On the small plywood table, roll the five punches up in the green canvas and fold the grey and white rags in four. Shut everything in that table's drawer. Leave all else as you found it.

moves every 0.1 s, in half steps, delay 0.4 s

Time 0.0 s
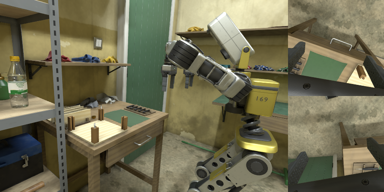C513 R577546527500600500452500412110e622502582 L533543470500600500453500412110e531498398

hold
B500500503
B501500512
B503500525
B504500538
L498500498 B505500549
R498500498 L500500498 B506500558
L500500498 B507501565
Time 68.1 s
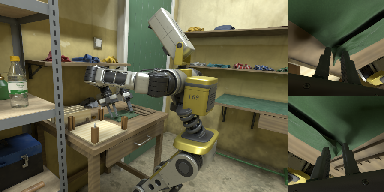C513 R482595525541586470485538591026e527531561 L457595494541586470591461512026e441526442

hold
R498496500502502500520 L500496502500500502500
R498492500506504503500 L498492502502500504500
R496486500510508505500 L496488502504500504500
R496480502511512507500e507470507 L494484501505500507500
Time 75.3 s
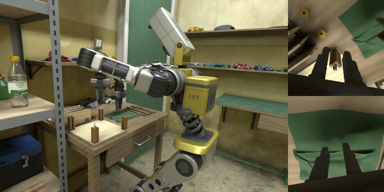C513 R460590520501600500541500591026e521517554 L435570497500600499600500506026e440508427

R508500525500478500500 L503510514
R508500525500478500500 L503510516
R508498523500478500500 L505510516
R508498523500478500500e515492511 L505510514
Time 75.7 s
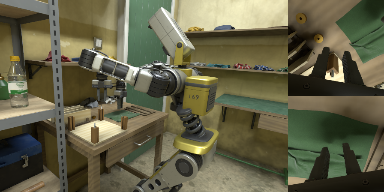C513 R461590526501600500525500597026e524517557 L436572501500600499600500506026e440509430

R508500523502476500500 L505512514
R508500525502478500500 L505516514
R508504523500480500500 L505526514
R506510521500482500500 L505538512
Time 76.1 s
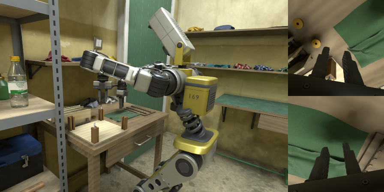C513 R463590531500600500509500600026e527517560 L436574504500600499600500506026e441510433

R504514520500482500500 L505552511
R504516520500482500500 L507558511
R505514516500486500500 L507554509
R503512514500488500500 L505544507e501516510
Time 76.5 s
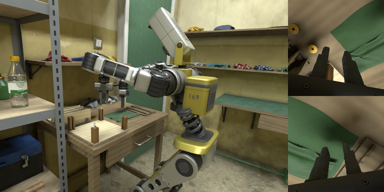C513 R465591536500600500491500600026e529517562 L438580508500600499600500506026e441513437

R501508510500492500500 L504534504e501510506
R501506506500494500500 L504524504e501508506
R502504502 L502512502
hold
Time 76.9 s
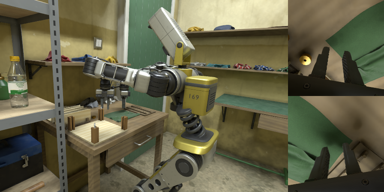C513 R466593540500600500481500598026e531519563 L439590509500600499600500506026e441518440

R500500500 L498500500
hold
R500502500 L500502500
R498516500 L502516500
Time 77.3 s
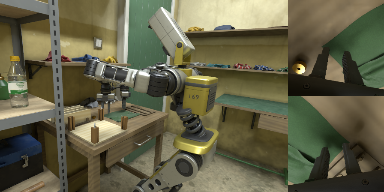C513 R466595541500600500477500597026e531520564 L439595510500600499600500506026e441519441

R498530500 L502530500
R498524500 L500524500
R500508500
hold
L500500500
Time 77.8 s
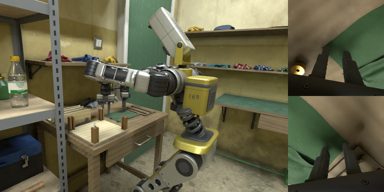C513 R466598541501600500477500597026e530522563 L439598510500600499600500506026e441521442

hold
R500502500 L500502500
R500504500 L500504500
L500506500
R500502500 L500508500
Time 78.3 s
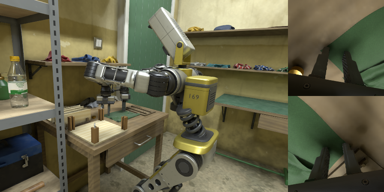C513 R466599541500600500477500597026e530522563 L439599510500600499600500506026e441522442

R500504500
L500508500500500500500
R500506500
hold
L500506500
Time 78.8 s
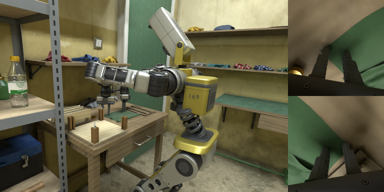C513 R466599541500600500477500597026e530522563 L439599510500600500600500507026e441522442

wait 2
R500506500500500500490 L500506500500500500490
R500506500500500500490 L500506500500500500490
R500506500500500500490 L500508500500500500490
R500506500500500500492 L500506500500500500492
R500506502500500500492 L500506500500500500492
R502506502500500498495 L498506498498500500495
L498508498
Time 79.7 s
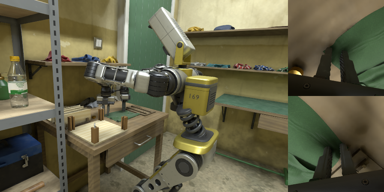C513 R466599541500600500477499597016e530522563 L439599510500600500600500507016e441522442

hold
R502508502 L498506498500500500500
hold
L498508498
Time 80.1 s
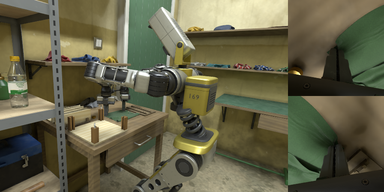C513 R465599541500600500477500597001e530523563 L440599510500600500600500506002e441522442

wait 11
R504504502 L498504496
R504500502 L500500496
R504494500 L503492494498500500500
R504486498500500500500 L503484492
R506478499 L505476492
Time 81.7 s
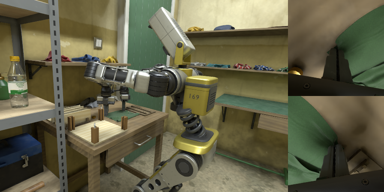C513 R465599541500600500477500597001e530522563 L440599510500600500600500506002e441522442

R506474497 L507472493
R509474495 L509470491
R511476495500500498500 L511472489
R515474493 L513474487
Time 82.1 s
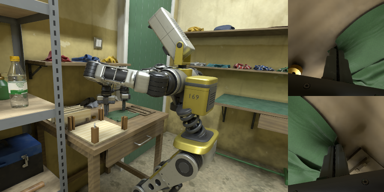C513 R466597540500600500477500597001e531521564 L440597509500600500600500506002e441520440

R515474491 L513476487
R517476490 L515476487
R517478488 L515476487
R519478488 L515478485
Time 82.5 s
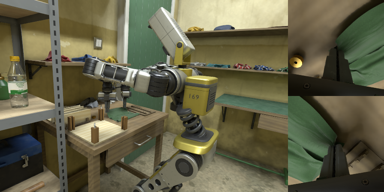C513 R468592539500600500477500597001e533518565 L443591508500600500600500506002e441516438

R519480488 L518480484
R521482486 L520482484
R524486484 L520484482
R524486484 L522486482
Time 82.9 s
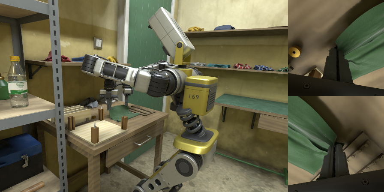C513 R471587536500600500477500597001e535515566 L446586505500600500600500506002e440513435

R523486486 L522486482
R523486486 L522486482
R524484484 L522486482
R524484484 L522484482
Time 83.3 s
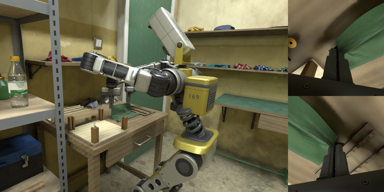C513 R476583533500600500477500597001e538512567 L451582502500600500600500506002e440511432

R522484484 L520484482
R519488486 L518486484
R517490490 L515488487
R513492493 L511492491
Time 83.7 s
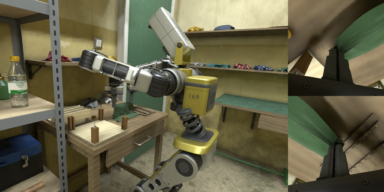C513 R481579529500600500477500597001e540510568 L456579498500600500600500506002e440508429

R509494495 L507494493
hold
hold
R502500502
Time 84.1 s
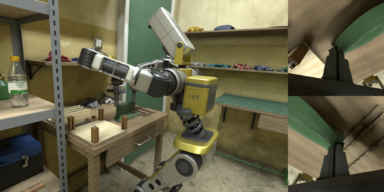C513 R484577526500600500477500597001e542508568 L459576495500600500600500506002e440507427

hold
hold
hold
R504498498 L502498496
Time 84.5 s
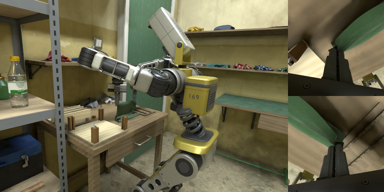C513 R485576526500600500477500597001e542508568 L460575495500600500600500506002e440507427

R506494497 L507496493
R511490493 L511492491
R515490489 L513492489e503488492
R519494486e506488499 L518496484e503488492
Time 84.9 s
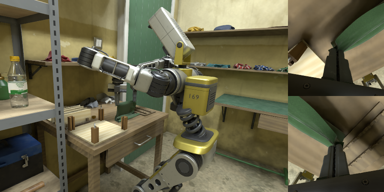C513 R485576526500600500477500597001e542508568 L460575495500600500600500506002e440507427

R524500484e506488499 L522500482
R526506480 L524506480
R526510480 L526510480
R526512482 L526514480
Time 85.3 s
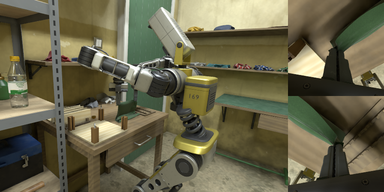C513 R488574524500600500477500597001e543506568 L463574493500600500600500506002e441505425

R526516482 L524516480
R524520484 L522520482
R521524486 L520524484
R519526486 L520526484
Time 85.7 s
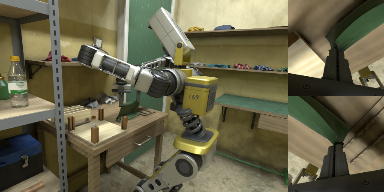C513 R493576520500600500477500597001e544505568 L468575489500600500600500506002e441505424

R519526486 L517526486
R517528488 L515528485
R517530490 L515530487
R515530491 L515530489
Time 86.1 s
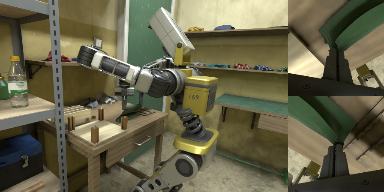C513 R498580516500600500477500597001e543507569 L473580485500600500600500506002e440506424

R513532491 L513532489
R511534493 L511534491e499510512
R511532493 L509534493e499510512
R509528495 L507528493
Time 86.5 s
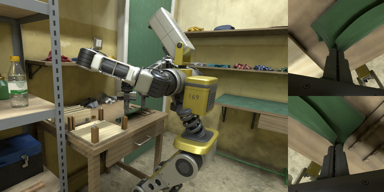C513 R501586514500600500477500597001e542509569 L476585483500600500600500506002e440509425

R506526497 L505524494
R504520498 L502520496
R502514498 L502514498
L500508498
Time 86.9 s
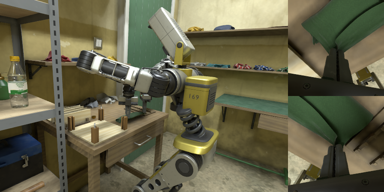C513 R504592512500600500477500597001e540513569 L479592481500600500600500506002e439511427

hold
hold
hold
hold
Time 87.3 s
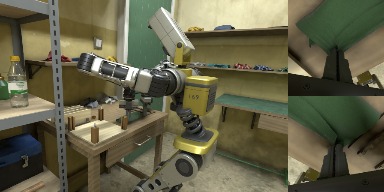C513 R504596511500600500477500597001e539515569 L479596481500600500600500506002e439513428

R502500502500500500510 L500500500498500500510
hold
hold
hold
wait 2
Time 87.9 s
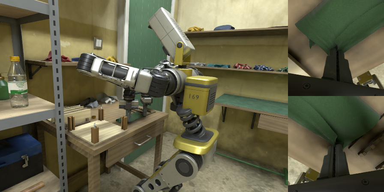C513 R504596512500600500477500597011e540515569 L479596481500600499600500507012e439513428

R502502496 L504502498
R507504495 L507504495
R511508491 L511508491
R515508489 L515508487
R519506486 L519508486
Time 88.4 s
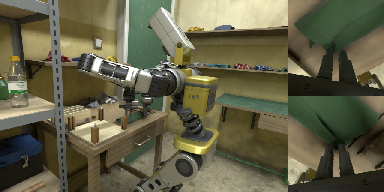C513 R505596512500600500477500597011e540515569 L479596481500600499600500507012e439513428

R524504482e493496493 L524504484
R524500482 L524500482
R520494484 L520494484
R515486489 L515486489
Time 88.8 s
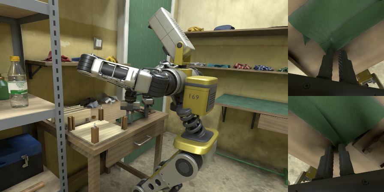C513 R508598509500600500477500597011e539515568 L483598478500600499600500506012e439514429

R509476493 L509478493
R506470497 L507470495e503476492
R504470498 L504468496e503472490
R502474498 L502472498
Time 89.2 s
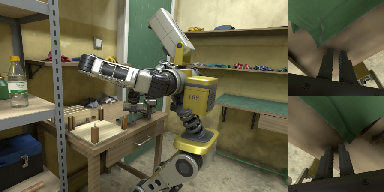C513 R512596506500600500477500597011e538514567 L487596475500600499600500506012e439514429

R502478498 L502478498
R502482498 L502484500
R502488498 L502488500
R500494500 L500494500
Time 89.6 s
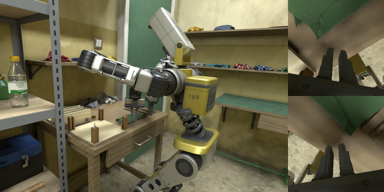C513 R513590505500600500477500597011e540510568 L488590474500600499600500507012e440509427

hold
hold
hold
R494502503500500500511 L496502504500500500511
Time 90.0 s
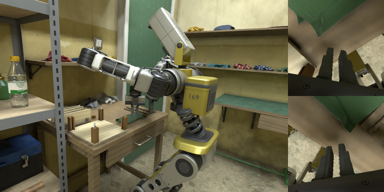C513 R513588505500600500477500597011e540509568 L488587474500600499600500506012e440507427

R487504509 L489504509
R483504514 L481506514
R476506518 L474506518
R470508521 L470508523
R466512525 L465512527
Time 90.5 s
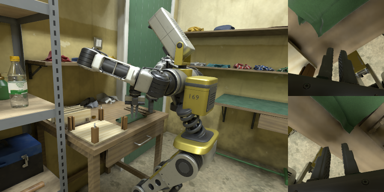C513 R512588506500600500477500597022e541509568 L487588475500600499600500506023e440508427

R470520523 L470520521
R478526516 L478528516
R489530507 L489530509
R496532502e490510497 L498530504
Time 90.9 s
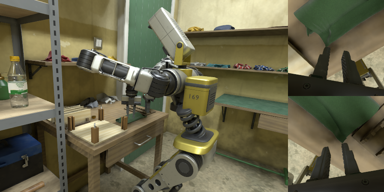C513 R506590510500600500477500597022e541511569 L481590480500600499600500506023e440510426

R498526502 L500526500502500500500
R500516500 L500518500
R500508500 L500508500
hold
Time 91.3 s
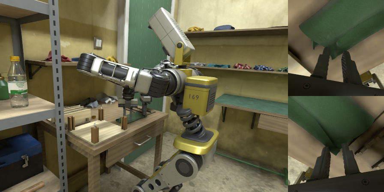C513 R503596513500600500477500597022e540514569 L478596482500600499600500506023e439514428

hold
hold
L500502500
hold
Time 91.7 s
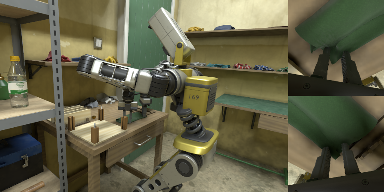C513 R503598513500600500477500597022e539515568 L478598482500600499600500506023e439515428

L500504500
hold
R500504498
L500502500
L500504500
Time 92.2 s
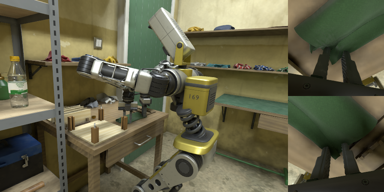C513 R503598513500600500477500597022e539515568 L478599482500600500600500506023e439516428

L500504500
L500504500
hold
hold
R500502498498500500477 L500504500500500500490
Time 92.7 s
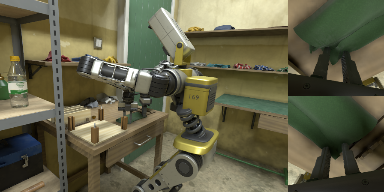C513 R503598513500600501477499597023e539515568 L478599482500600500600500506023e439516428

L500504500500500500490
L500504500500500498493
L500504500500500498493
R502504500 L500506500498500500495
hold
L500504500
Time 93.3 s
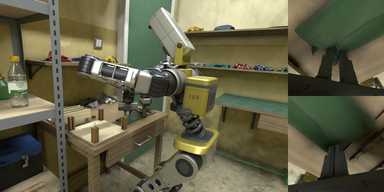C513 R503598513500600500477500597000e539515568 L478599482500600500600500506010e439516428

hold
hold
hold
hold
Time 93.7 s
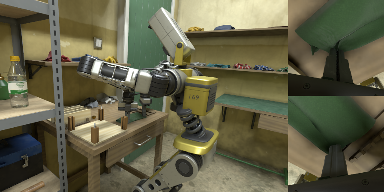C513 R503598513500600500477500597000e539515568 L478599482500600499600500506002e439516429

hold
hold
hold
L500506500
hold
hold
L500504500
hold
hold
hold
hold
R500500500500500500500
hold
hold
hold
R500500500500500500523
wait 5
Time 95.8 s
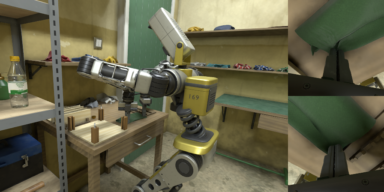C513 R503598513500600500477500597023e539515568 L478599482500600499600500506002e439516429

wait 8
R498500500
R496498498
R493496493
R491498491
R491504491
R493508493
R496510498
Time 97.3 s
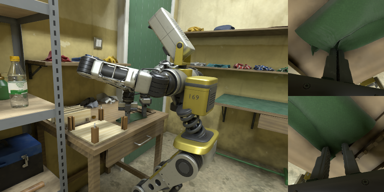C513 R502597512500600500477500597023e538515568 L478599482500600499600500506002e439516429

R498510500
hold
R500502500
hold
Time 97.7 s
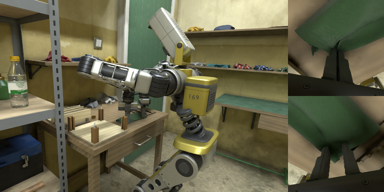C513 R501598510500600500477500597023e536516567 L478599482500600499600500506002e439516429

hold
hold
R500504502
hold
hold
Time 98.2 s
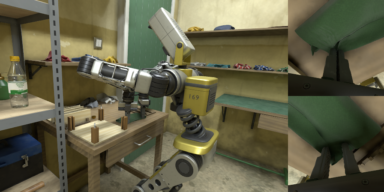C513 R500599510500600500477500597023e536516567 L478599482500600499600500506002e439516429

R500504500500500498500
hold
R500506500
hold
hold
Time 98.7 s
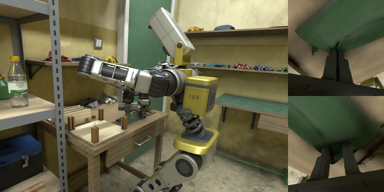C513 R500599510500600500477500597023e536516567 L478599482500600499600500506002e439516429

hold
R500506502500500500490
R500504502500500500490
R502506502500500500493
R502506500500500500493
hold
R502506500500500500495
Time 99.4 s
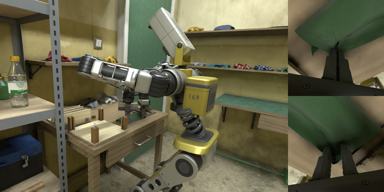C513 R500599510500600500477501597013e536517567 L478599482500600499600500506002e439516429

hold
hold
hold
hold
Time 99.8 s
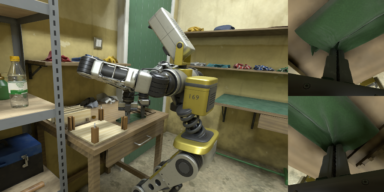C513 R500599510500600499476501597001e536517567 L478599482500600499600500506002e439516429

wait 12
R500500502 L500498500
R498492504502500498500 L498492500
R496480504 L496482502502500500500
R493472505 L494472503
R491464507 L493464505
R489460509 L489460509
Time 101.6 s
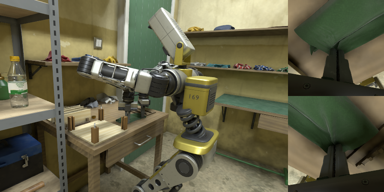C513 R500599511500600500477500597001e536516567 L478599482500600499600500506002e439516428

R487460511500500498500 L487458511500500498500
R483460512 L483460512
R478462516 L481462514
R476464516 L478466516
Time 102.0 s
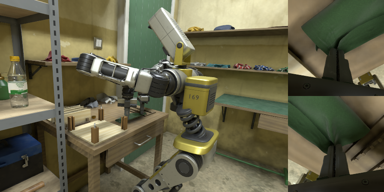C513 R498591512500600500476500597001e538512567 L476591483500600500600500506002e439512426

R476472520 L474472520
R470476523 L470476521
R468482525 L468480525
R466486525 L466486525
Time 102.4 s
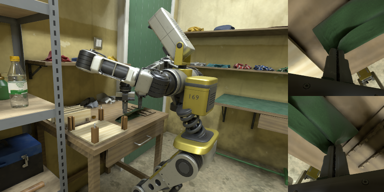C513 R493582516501600500476500597001e540509567 L472582487501600500600499506002e440509424

R466494525498500498500 L466494525498500498500e503498514
R466500525496500496500 L468500525496500496500
R466504525497500494500 L465504527497500494500
R466508525495500493500 L466508525495500493500
